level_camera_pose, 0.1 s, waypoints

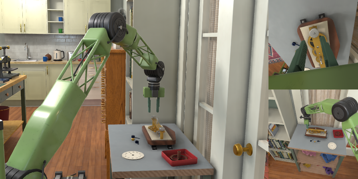R 111 401 1654, 0 100 0, 99 0 11, 35. Base. Camera 526, 0 16 99, 100 -1 0
R528600663500600500599500511035 B500500500

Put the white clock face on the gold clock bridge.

R524595653500600500599500510074
